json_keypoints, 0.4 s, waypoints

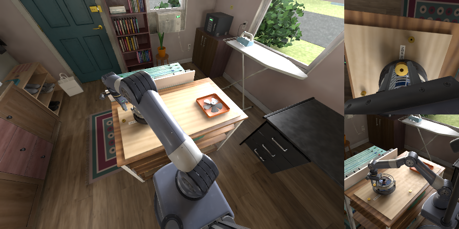R 622 236 199, -1 0 -100, 92 39 -1, 29. Base. Head -22 52. Camera 12 127 796, 57 -23 -79, -37 -93 0
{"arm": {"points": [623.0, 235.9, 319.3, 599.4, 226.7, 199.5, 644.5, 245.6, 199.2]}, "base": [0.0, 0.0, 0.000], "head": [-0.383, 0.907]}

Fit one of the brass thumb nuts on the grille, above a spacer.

{"arm": {"points": [637.7, 207.8, 319.4, 629.9, 188.4, 199.5, 644.0, 227.0, 199.4]}, "head": [-0.380, 0.904]}
